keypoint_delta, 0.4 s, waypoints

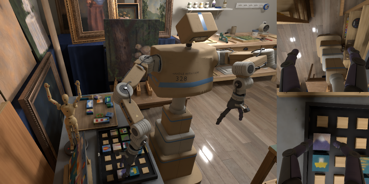R -71 849 611, -36 93 -10, -26 1 97, 52, tips 0 -35 146, 0 34 147. L 521 625 771, 0 100 0, -97 0 -25, 126, tips 0 75 146, 0 -74 147. Base. Camera 1648, 1 50 86, 100 -2 0

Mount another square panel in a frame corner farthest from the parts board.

R437476643559509497511508485t500500500i500500500 L499500501501499499501499499 B500500500
